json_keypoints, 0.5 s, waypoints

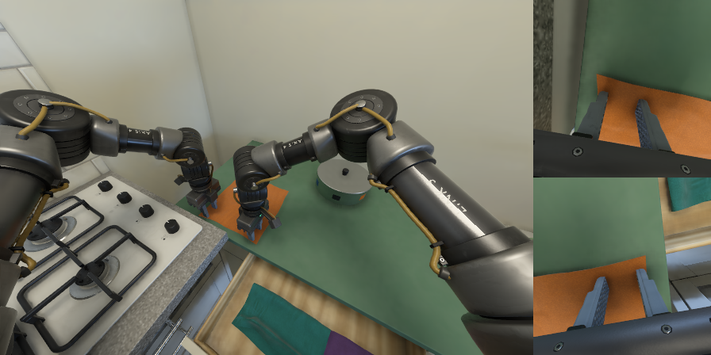R 466 31 854, 0 0 -100, -87 50 0, 36. L 562 203 854, 0 0 -100, 87 -49 0, 36. Base. Head -1 41. Camera 133 -2 1388, 75 -2 -66, -2 -100 0
{"right": {"points": [465.2, 30.5, 973.6, 490.0, 16.6, 853.6, 441.3, 44.8, 853.5]}, "left": {"points": [561.2, 202.6, 973.6, 585.9, 188.9, 853.7, 537.2, 216.5, 853.5]}, "base": [0.0, 0.0, 0.000], "head": [-0.021, 0.721]}

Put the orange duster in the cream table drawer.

{"right": {"points": [466.1, 29.9, 970.6, 486.0, 18.2, 850.5, 445.6, 41.6, 850.6]}, "left": {"points": [560.9, 202.9, 970.6, 581.3, 191.3, 850.7, 540.7, 214.3, 850.6]}, "base": [0.0, 0.0, -0.001], "head": [-0.031, 0.718]}
